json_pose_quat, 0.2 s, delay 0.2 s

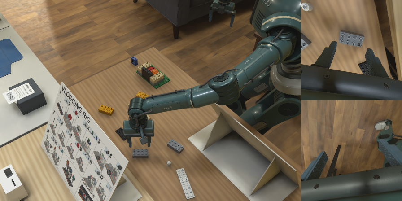R 308 -357 83, 0 -1 -100, -99 16 0, 110. L 477 562 80, 0 0 -100, 95 32 0, 61. Base. Camera 205 1267 1144, 21 -65 -73, -95 -30 0
{"right": {"position": [0.308, -0.357, 0.083], "rotation": [0.003, 0.646, -0.763, 0.002], "gripper": 0.110}, "left": {"position": [0.477, 0.562, 0.080], "rotation": [0.000, 0.584, 0.812, -0.001], "gripper": 0.061}, "base": [0.000, 0.000, 0.000]}

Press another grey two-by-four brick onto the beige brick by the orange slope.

{"right": {"rotation": [0.002, 0.646, -0.763, 0.002]}, "left": {"position": [0.477, 0.561, 0.035], "rotation": [-0.004, 0.587, 0.809, 0.001]}}
